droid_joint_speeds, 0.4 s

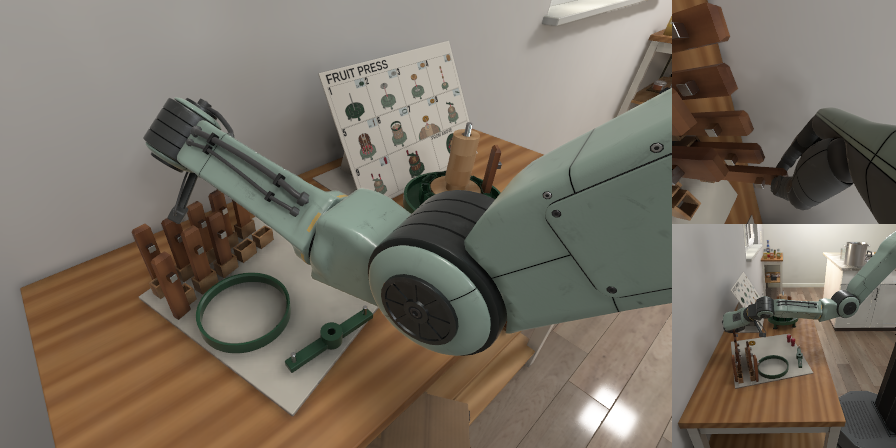R joints -10 33 66 -42 -55 -5, 832 -10 160, 20 -68 -71, 98 20 8, 0, tips 19 44 148, 22 68 150, 8 53 78, -13 50 70. Torso joints 696. Base. Camera 231 245 518, 60 -51 -61, -66 -75 -1

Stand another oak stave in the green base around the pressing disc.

[0.23, -0.14, 0.73, 0.50, -0.32, -0.79, 1.00, 0.002, -0.001, 0.001, 0.000, 0.000, 0.000, 0.000, 0.003, -0.006, 0.000, 0.002, -0.004, 0.000, 0.000, 0.000, 0.000]
